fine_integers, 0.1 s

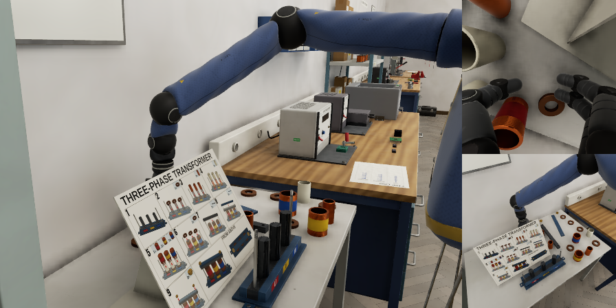R 849 114 28, 0 0 -100, -60 80 0, 57, tips 0 -41 166, 15 39 167, -15 39 167. Base. Camera 64 910 551, 55 -79 -26, -82 -57 1
84884,11365,2847,-9941,29779,45,5711,0,-4060,16553,1517,3900,16702,-1517,3901,16703,0,0,0

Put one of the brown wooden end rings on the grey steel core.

85376,12613,4250,-7974,30367,63,5654,0,-4129,16597,1517,3853,16631,-1517,3854,16631,-1,-1,0
